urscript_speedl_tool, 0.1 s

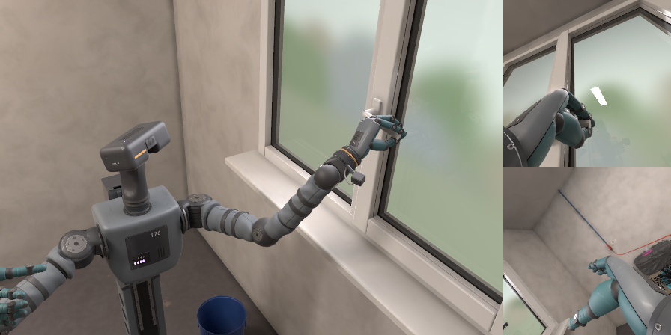R -400 606 607, 99 -2 14, 13 -30 -95, 96, tips 15 -12 123, 21 106 124, 4 106 125, -13 107 122, -28 104 102. L 375 498 1019, 95 7 30, 2 96 -29, 0, tips 9 -33 122, 20 -39 121, 5 -44 121, -12 -47 122, -27 -62 110. Camera 2011, 0 51 86, 100 -1 0

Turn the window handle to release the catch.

speedl(in_tool([0.002, 0.001, 0.010, 0.00, 0.00, 0.00]), a=5) # right
rq_move(0) # right
set_thumb([0.000, 0.000, 0.000]) # right
set_index([0.000, 0.000, 0.000]) # right
set_middle([0.000, 0.000, 0.000]) # right
set_ring([0.000, 0.000, 0.000]) # right
set_little([0.000, 0.000, 0.000]) # right
speedl(in_tool([0.008, 0.029, -0.046, 0.02, -0.10, 0.07]), a=5) # left
rq_move(255) # left
set_thumb([0.000, 0.000, 0.000]) # left
set_index([0.000, 0.000, 0.000]) # left
set_middle([0.000, 0.000, 0.000]) # left
set_ring([0.000, 0.000, 0.000]) # left
set_little([0.000, 0.000, 0.000]) # left
